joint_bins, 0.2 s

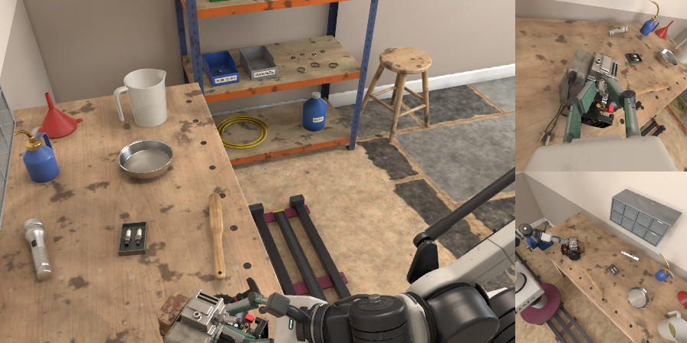R joints -1 -15 128 -52 50 -149, 500 -139 184, 66 -59 -48, -37 -80 47, 20. Torso joints 230. Camera 583 284 863, -22 -73 -65, -96 29 0

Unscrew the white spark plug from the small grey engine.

128 128 129 127 127 214 51 128
